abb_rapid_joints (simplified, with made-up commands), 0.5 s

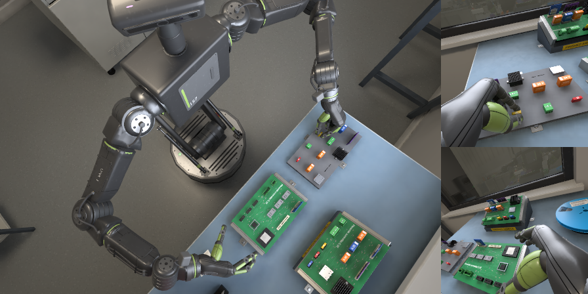R joints 27 68 -20 98 116 -49 21, 498 -282 104, -2 85 -53, 100 3 1, 96, tips 15 -12 123, 21 106 124, 4 106 125, -13 107 122, -28 104 102. L joints 73 68 -80 120 -123 49 -103, 486 199 29, 5 -45 -89, -99 -11 -1, 0, tips 15 -37 125, 16 -56 126, 6 -44 74, -10 -40 66, -22 -40 59. Torso joints 338. Base. Camera 433 -226 842, -23 17 -96, 74 67 -6
T_ROB_R: MoveAbsJ [26.7,68.5,-19.5,97.8,115.5,-49.3,21.1], v10, fine, tool0;
T_ROB_R: g_MoveTo 96.0;
T_ROB_R: Set_thumb [14.9,-12.0,123.1];
T_ROB_R: Set_index [21.1,105.6,124.2];
T_ROB_R: Set_middle [4.0,106.3,125.3];
T_ROB_R: Set_ring [-12.5,106.7,121.6];
T_ROB_R: Set_little [-28.1,104.4,102.2];
T_ROB_L: MoveAbsJ [73.4,67.9,-80.5,120.0,-123.5,49.2,-103.1], v10, fine, tool0;
T_ROB_L: g_MoveTo 0.0;
T_ROB_L: Set_thumb [15.1,-37.4,124.7];
T_ROB_L: Set_index [16.4,-55.7,126.3];
T_ROB_L: Set_middle [6.4,-43.6,74.0];
T_ROB_L: Set_ring [-9.6,-39.9,65.7];
T_ROB_L: Set_little [-21.5,-39.6,59.0];
Set_torso [337.9];
Set_base [0.0,0.0,0.0];

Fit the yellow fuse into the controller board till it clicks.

T_ROB_L: MoveAbsJ [74.7,67.7,-79.7,120.4,-121.9,50.8,-103.3], v30, fine, tool0;
T_ROB_L: Set_thumb [15.9,-48.9,120.3];
T_ROB_L: Set_index [18.1,-44.7,121.8];
T_ROB_L: Set_middle [6.4,-43.6,71.0];
T_ROB_L: Set_ring [-9.6,-40.4,63.2];
T_ROB_L: Set_little [-20.5,-39.6,57.0];
Set_base [-0.2,0.0,0.0];
